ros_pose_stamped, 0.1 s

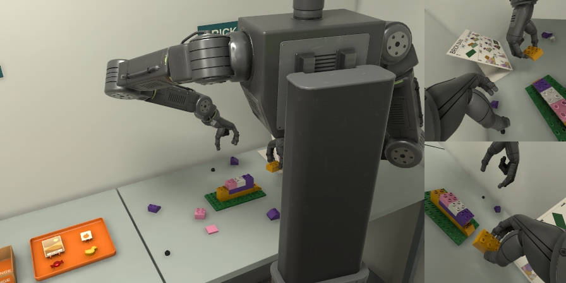R 338 -66 111, -5 0 -100, 95 30 -4, 26, tips 13 18 104, 20 56 106, 4 57 105, -8 33 50, -18 33 44. L 442 78 154, 0 -1 -100, -35 94 -1, 55, tips 12 -5 104, 19 -73 105, 5 -73 105, -8 -34 56, -18 -33 50. Base. Camera -761 405 817, 86 -20 -46, -24 -97 -3
right_pose: {position: {x: 0.3377, y: -0.0659, z: 0.1111}, orientation: {x: -0.590, y: -0.807, z: 0.013, w: 0.019}}
right_gripper: {position: 0.0256}
right_thumb: {thumb_x: 0.0127, thumb_y: 0.0185, thumb_z: 0.1044}
right_index: {index_x: 0.0202, index_y: 0.0564, index_z: 0.1056}
right_middle: {middle_x: 0.0044, middle_y: 0.0570, middle_z: 0.1055}
right_ring: {ring_x: -0.0081, ring_y: 0.0332, ring_z: 0.0495}
right_little: {little_x: -0.0177, little_y: 0.0333, little_z: 0.0444}
left_pose: {position: {x: 0.4417, y: 0.0784, z: 0.1544}, orientation: {x: -0.179, y: 0.984, z: -0.003, w: 0.001}}
left_gripper: {position: 0.0551}
left_thumb: {thumb_x: 0.0121, thumb_y: -0.0051, thumb_z: 0.1044}
left_index: {index_x: 0.0195, index_y: -0.0729, index_z: 0.1051}
left_middle: {middle_x: 0.0048, middle_y: -0.0726, middle_z: 0.1050}
left_ring: {ring_x: -0.0084, ring_y: -0.0340, ring_z: 0.0555}
left_little: {little_x: -0.0179, little_y: -0.0331, little_z: 0.0502}
base: {forward: 0.0000, left: 0.0000, turn_left: 0.000}

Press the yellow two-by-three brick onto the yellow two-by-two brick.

right_pose: {position: {x: 0.3388, y: 0.0037, z: 0.1216}, orientation: {x: -0.604, y: -0.797, z: 0.008, w: 0.013}}
right_gripper: {position: 0.0110}
right_thumb: {thumb_x: 0.0155, thumb_y: 0.0491, thumb_z: 0.0933}
right_index: {index_x: 0.0181, index_y: 0.0411, index_z: 0.1005}
right_middle: {middle_x: 0.0049, middle_y: 0.0410, middle_z: 0.0991}
right_ring: {ring_x: -0.0081, ring_y: 0.0342, ring_z: 0.0478}
right_little: {little_x: -0.0177, little_y: 0.0343, little_z: 0.0437}
left_pose: {position: {x: 0.4417, y: 0.0789, z: 0.1532}, orientation: {x: -0.182, y: 0.983, z: -0.003, w: 0.002}}
left_gripper: {position: 0.0556}
left_thumb: {thumb_x: 0.0125, thumb_y: -0.0044, thumb_z: 0.1043}
left_index: {index_x: 0.0194, index_y: -0.0739, index_z: 0.1050}
left_middle: {middle_x: 0.0047, middle_y: -0.0727, middle_z: 0.1051}
left_little: {little_x: -0.0177, little_y: -0.0332, little_z: 0.0502}
base: {forward: 0.0001, left: 0.0001, turn_left: 0.000}
